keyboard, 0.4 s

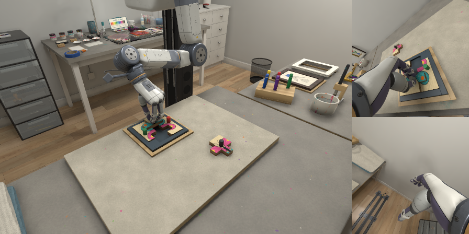R -483 -69 762, 0 100 0, -75 0 -66, 96, tips 15 -12 123, 21 106 124, 4 106 125, -13 107 122, -28 104 102. L -94 439 628, 1 100 0, -81 0 59, 6, tips 15 -35 124, 24 -54 126, 7 -57 125, -10 -42 56, -22 -42 51. Camera 509, -1 57 82, 100 2 0

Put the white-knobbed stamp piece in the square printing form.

L> a1 f8 x6
